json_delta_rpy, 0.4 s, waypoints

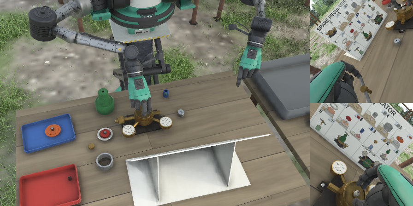R 525 -124 98, 4 1 -100, 100 1 4, 27, tips 15 26 125, 24 68 125, 6 68 125, -10 41 65, -22 40 59. L 505 288 142, -1 0 -100, -82 58 1, 43, tips 15 -8 125, 15 -85 125, 6 -45 63, -10 -43 56, -22 -42 51. Base. Camera 1217 -322 982, -61 21 -76, 29 96 4

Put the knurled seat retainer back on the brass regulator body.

{"right": {"position": {"x": 1.5, "y": 72.7, "z": 21.8}, "rotation": {"roll": -0.5, "pitch": 1.4, "yaw": -0.5}, "grip": 0.38, "thumb": {"thumb_x": 0.1, "thumb_y": -5.1, "thumb_z": -0.1}, "index": {"index_x": 0.0, "index_y": 4.8, "index_z": 0.0}, "middle": {"middle_x": 0.0, "middle_y": 4.0, "middle_z": 0.0}, "ring": {"ring_x": 0.0, "ring_y": -1.0, "ring_z": 0.5}, "little": {"little_x": 0.2, "little_y": 0.2, "little_z": 0.0}}, "left": {"position": {"x": -0.2, "y": 0.1, "z": 0.4}, "grip": 0.29, "thumb": {"thumb_x": 0.7, "thumb_y": -13.1, "thumb_z": -0.3}, "index": {"index_x": 1.5, "index_y": 12.5, "index_z": 0.1}, "middle": {"middle_x": 0.0, "middle_y": 0.0, "middle_z": -0.1}, "ring": {"ring_x": -0.2, "ring_y": -0.3, "ring_z": -0.3}, "little": {"little_x": 0.7, "little_y": 0.7, "little_z": 0.2}}, "base": {"forward": 0.1, "left": 0.0, "turn_left": 0.0}}
